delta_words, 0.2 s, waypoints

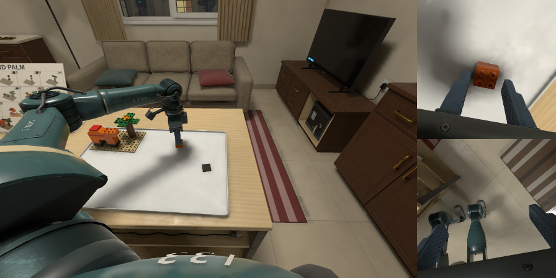R 425 221 83, 0 100 0, 86 0 -51, 110. L -124 450 523, 0 100 1, -19 -1 98, 43. Base. Head 31 41. Camera 494, 0 66 75, 100 0 0

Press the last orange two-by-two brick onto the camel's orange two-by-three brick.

R right 0 L down 11 near 1 tipaway 0 B500500500 E499500
